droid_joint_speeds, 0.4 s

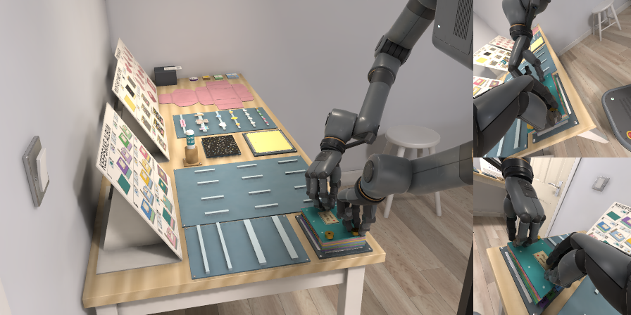R joints 13 42 -71 105 17 -19 33, 369 19 52, -9 33 -94, 67 72 19, 10, tips 16 33 124, 25 60 124, 6 60 125, -13 40 67. L joints 21 66 -85 118 17 -19 19, 316 119 47, 0 0 -100, -37 93 0, 7, tips 21 -34 122, 24 -56 123, 6 -58 123, -13 -40 59. Torso joints 831. Base. Camera 515 1028 649, 7 -90 -42, -100 -6 -3

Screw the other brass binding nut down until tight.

[0.00, 0.00, 0.00, 0.01, -0.01, -0.01, 0.00, 0.88, 0.000, 0.000, 0.000, 0.000, 0.000, 0.000, 0.000, 0.000, 0.000, 0.000, 0.000, 0.000, 0.98, -0.06, -0.89, -0.03, 0.85, 0.33, -0.80, 1.00, -0.008, 0.011, 0.007, -0.001, -0.006, 0.002, 0.000, -0.006, 0.003, 0.000, -0.002, -0.004, -0.002, 0.000, 0.000, 0.000]
